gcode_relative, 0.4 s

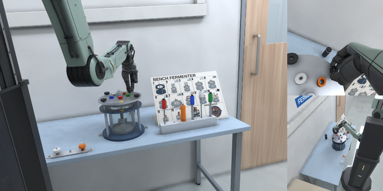R 298 514 220, -1 1 -100, 31 95 0, 17, tips 15 37 148, 31 73 150, 7 74 150, -13 52 67. Base. Camera 195 -532 439, 17 96 -24, 98 -19 -8

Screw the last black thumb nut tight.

G91 G1 X-0.2 Y0.3 Z0.0 A0.0 B-0.2 C-0.8 S2.0
